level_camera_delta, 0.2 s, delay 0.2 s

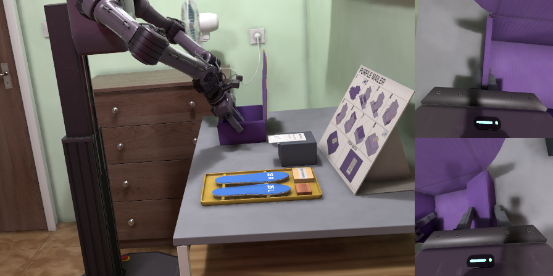R 69 498 1795, 52 83 21, -7 29 -96, 49. L 87 546 2040, 48 88 -2, -6 1 -100, 9. Base. Camera 567, -3 29 96, 100 9 0

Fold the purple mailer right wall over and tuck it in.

R500526494474500503481 L501505499500500498496 B500500500
